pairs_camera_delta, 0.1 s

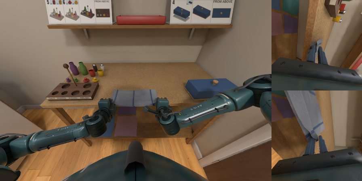R 130 66 543, 1 -30 95, 1 -95 -30, 15. L -149 68 537, -2 -31 95, -1 -95 -31, 10. Base. Head 0 41. Camera 471, 0 -75 -66

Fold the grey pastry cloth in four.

R: position x=+0 y=-1 z=-2 grip=+5 | L: position x=+0 y=-1 z=-1 rotation rx=+0.1 ry=+0.1 rz=+0.1 grip=+8 | base forward=+0 left=+0 turn_left=+0.0 | head pan=+0.1 tilt=+0.0
